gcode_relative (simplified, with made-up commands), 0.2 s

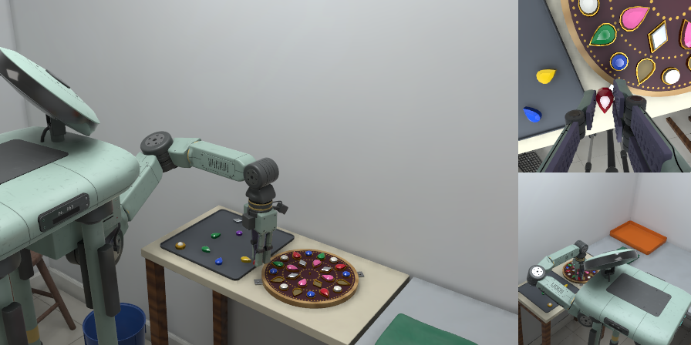R 519 -305 72, 0 0 -100, -43 -90 0, 19. Base. Camera -656 -950 913, 80 44 -41, 49 -87 2

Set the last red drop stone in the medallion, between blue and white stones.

G91 G1 X-0.4 Y-35.7 Z-3.3 A0.5 B0.2 C-8.2 S16.3
